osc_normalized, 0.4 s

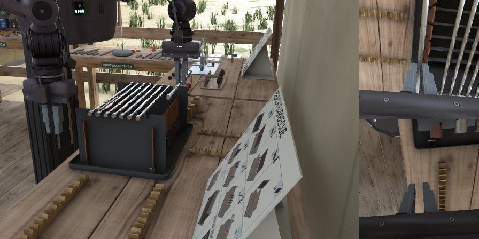R 305 -280 142, 0 0 -100, 92 40 0, 12. L 404 111 204, 0 0 -100, -92 -40 0, 7. Base. Camera 1006 -745 457, -54 77 -34, 81 58 2

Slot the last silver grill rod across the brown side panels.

[0.000, -0.005, -0.001, 0.004, 0.000, 0.000, 0.78, -0.040, -0.447, -0.041, 0.000, 0.007, 0.003, 1.00, 0.000, 0.000, 0.000]
